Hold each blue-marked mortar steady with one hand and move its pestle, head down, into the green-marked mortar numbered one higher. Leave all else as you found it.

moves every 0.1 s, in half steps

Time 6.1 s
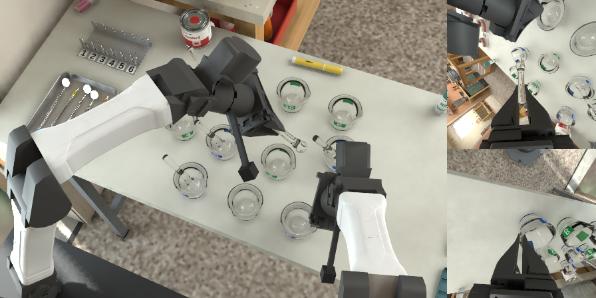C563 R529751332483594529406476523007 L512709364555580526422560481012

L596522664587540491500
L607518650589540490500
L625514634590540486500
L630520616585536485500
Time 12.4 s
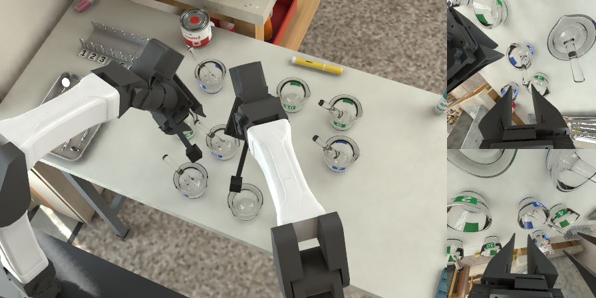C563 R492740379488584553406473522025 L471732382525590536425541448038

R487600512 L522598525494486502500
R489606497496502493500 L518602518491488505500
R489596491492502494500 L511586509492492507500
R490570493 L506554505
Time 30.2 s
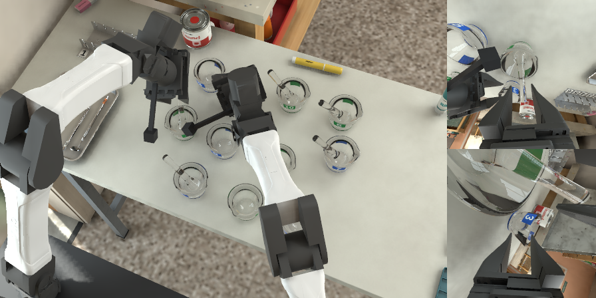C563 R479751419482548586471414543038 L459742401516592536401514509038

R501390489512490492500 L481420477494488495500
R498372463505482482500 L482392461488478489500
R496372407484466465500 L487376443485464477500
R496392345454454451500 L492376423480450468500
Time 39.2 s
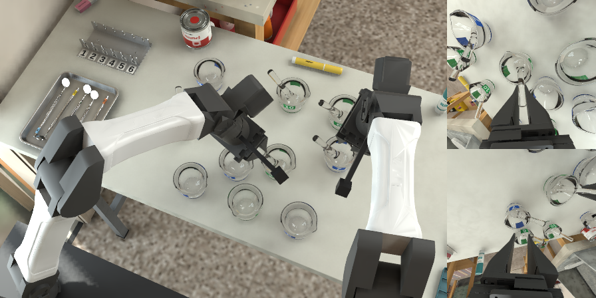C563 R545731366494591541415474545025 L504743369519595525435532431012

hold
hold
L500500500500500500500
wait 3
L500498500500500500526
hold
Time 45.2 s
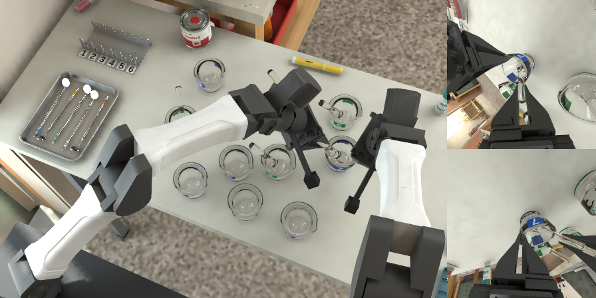C563 R553751367497589546416473547006 L537743373550582528423557472012

hold
L509508495
L490474493498502499496
L470432490496500499500
L447392482490494501500
L425358472484490501500
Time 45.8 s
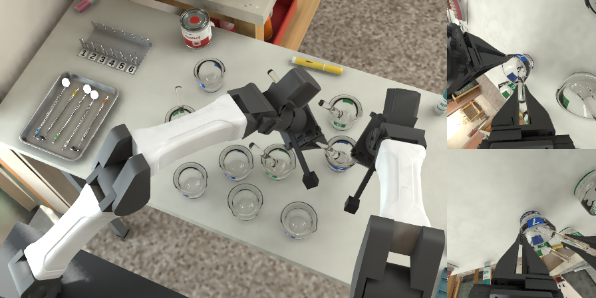C563 R553751367497589546416473547006 L536742373549582527422556472012

L410350462479486500500
L404366457477482499500
L393406448473482500500
L383446436467480501500
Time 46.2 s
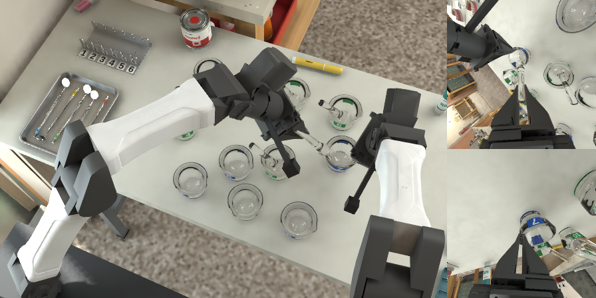C563 R553751367497589546416473547006 L522723368548584525425554462012

L360482420459478510500
L340496411454476514500
L343492413456474513500
L355486420463476509500
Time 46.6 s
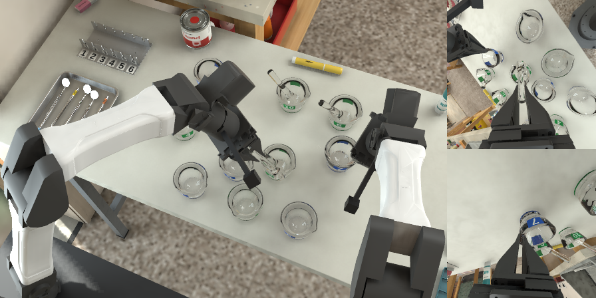C563 R553751367497589546416473547006 L500726357537592513425537446012

L389480435473480502500
L423482452482484497500
L455490467
L475498480
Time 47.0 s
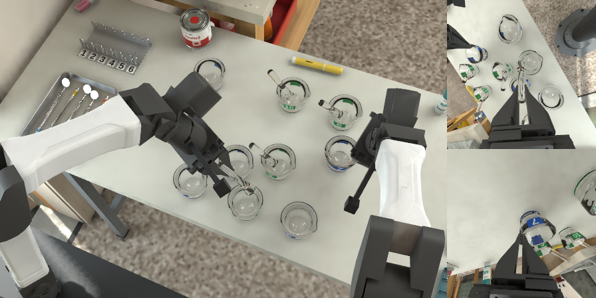C563 R553751367497589546416473547006 L487726351533594507428530438012

L491498490
hold
L507482502
hold
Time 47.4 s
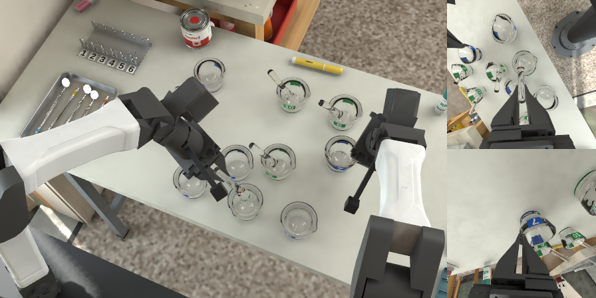C563 R553751367497589546416473547006 L486728349532595506428528437012

L509482503
L518508505
L525538507499498490500
L527570507
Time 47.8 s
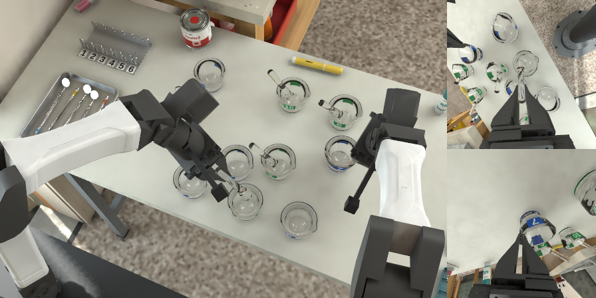C563 R553751367497589546416473547006 L486730350533594507428530437012

L524596503498498494500
L513604496495498497500
L501592489492498502500
L502558491494498500500
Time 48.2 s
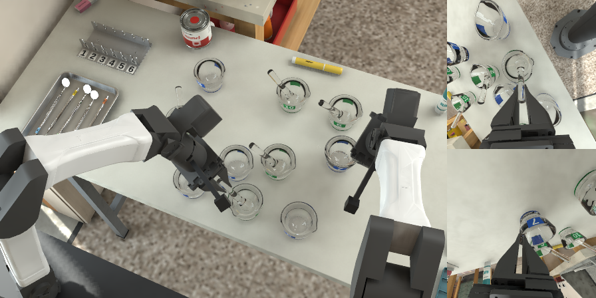C563 R553751367497589546416473547006 L486743348530595504427526436012

R497538490
hold
hold
R497538490491502498519 L505516496496500499526
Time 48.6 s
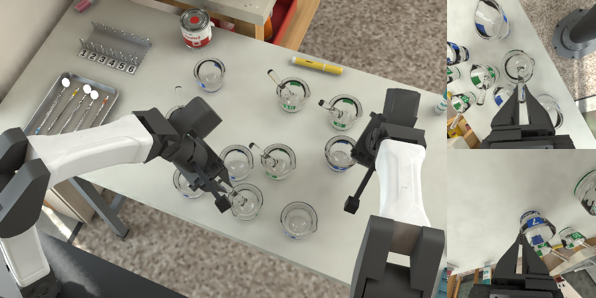C563 R553751367497589546416473547006 L486744349532595505428528436013

hold
L505516494
hold
R497528490494502500500 L503510495
R502490491498504499500 L495482489494498500500
R509446489499504498500 L483450484
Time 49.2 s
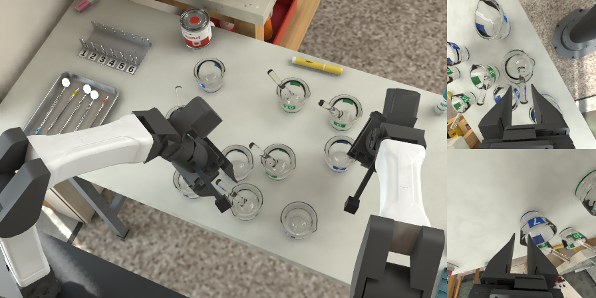C563 R553751367498589546416473547025 L486744349532595505428528437038

R514420483499506498500 L468418482496494501500
R516398477498508499500 L449388484499492502500
R518374470501508496500 L417380495504482501500
R520362455500510494500 L380396510507472502500
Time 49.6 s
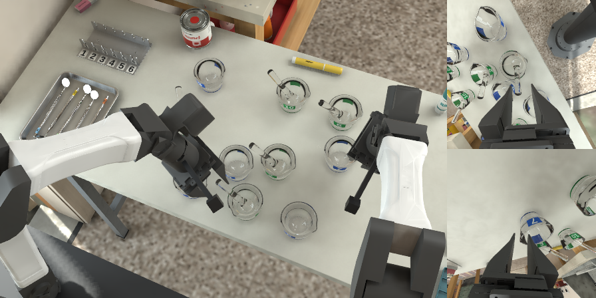C563 R554746364497590543416474548025 L481735347530595505428526435038

R517376424496512495500 L344428523506460507500
R513400394490514495500 L319466524503452510500
R508422372486514496500 L311494518498448515500
R502446351479514498500 L317506516498446513500
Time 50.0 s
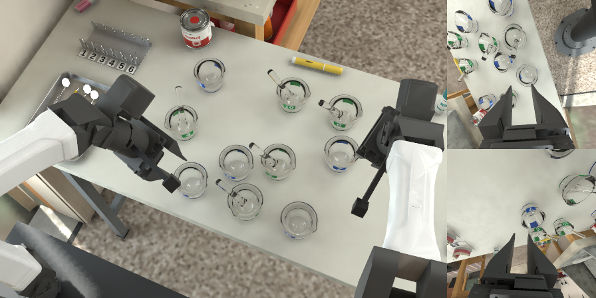C563 R555730355501590544417476551025 L460724353530594516444531423038

R500460350477514499500 L326504518499442511500
R502464358479514500500 L333502520500440508500
R501464377485512498500 L343500519500440508500
R502466395489512499500 L359500517500444506500
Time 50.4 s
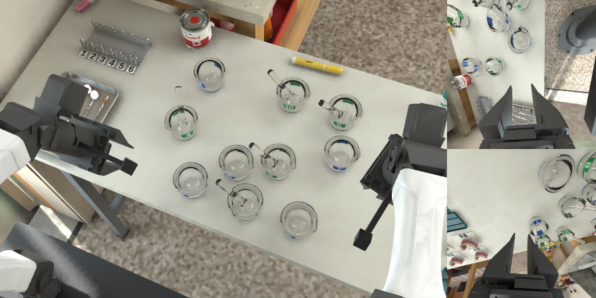C563 R554725337502593536420480556025 L436723359522594526470532410038

R502474422493510498500 L390504509500456506500
R503482445 L421506500497470505500
R503492462 L452510493
R504496472
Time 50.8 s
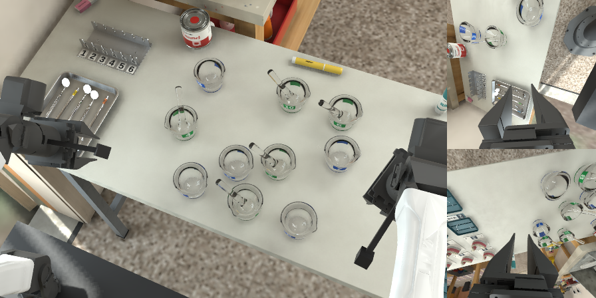C563 R554722330503594535421481558025 L422722362516594532489534406038

L485510484495498504500
hold
L494508485495502506487
L512500492500518506500
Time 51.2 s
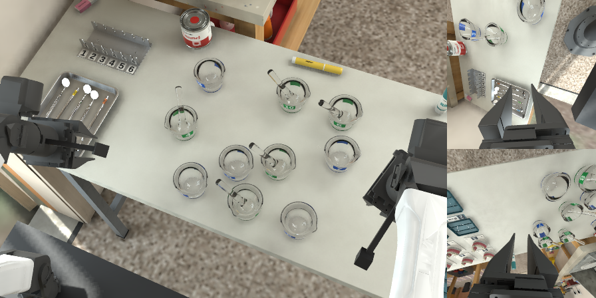C563 R554723330503594535421481558025 L422722363515594532490533406038

L535490504505538509500
L568484520512562513500
L598480536517582516500
L612486540522594517500
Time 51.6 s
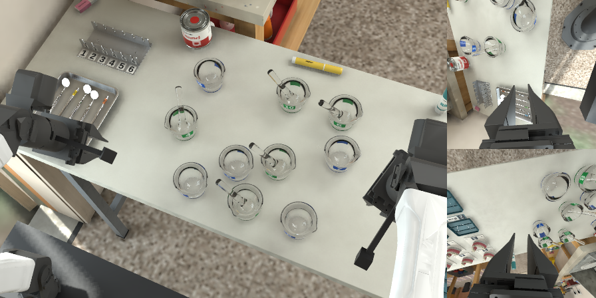C563 R554723330503594535421481558025 L429721363519594529469533411025

L614498539525600515500
L610510532525600515500
L608518527525602515500
L609520524525602514500
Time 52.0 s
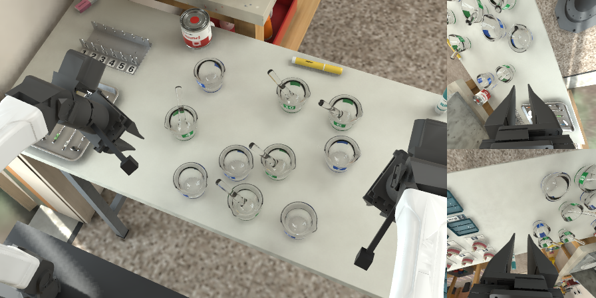C563 R554723330503594535421481558025 L445723366525594525431535436025

L612522525524602512500
L612526525526602511500
L614532527526602511500
L618540526528600509500
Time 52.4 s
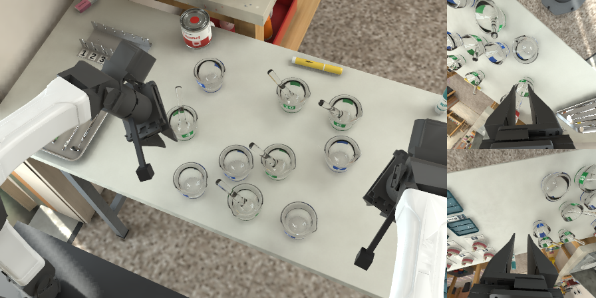C563 R554723330503594535421481558025 L461727368528594520409533476025

L621550527528596509500
L614556527524586505500
L601558524520570503500
L574552518515550502500
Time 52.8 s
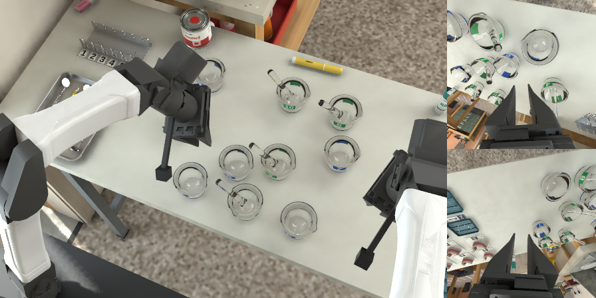C563 R554723330503594535421481558025 L476735370531594516406529517025

L550542513508532500500
L532526509506520498500
hold
hold
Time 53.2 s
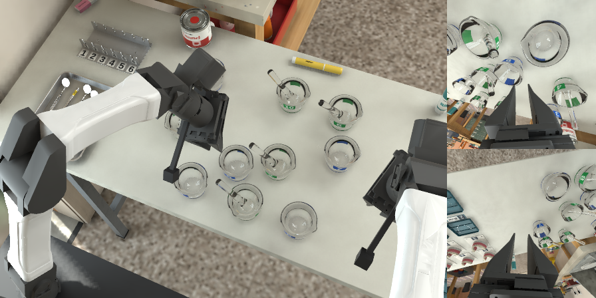C563 R554723329503594535421481558025 L480740370531594514408526528025

hold
L521524502500504494500
L522546496496502495500
L524570491494500495500
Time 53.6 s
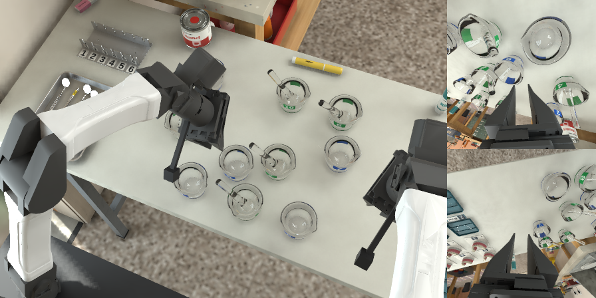C563 R554723329503594535421481558025 L481740370532593516408527529025

L522592483
L514596477488500501500
L510580476488500501500
L510552485
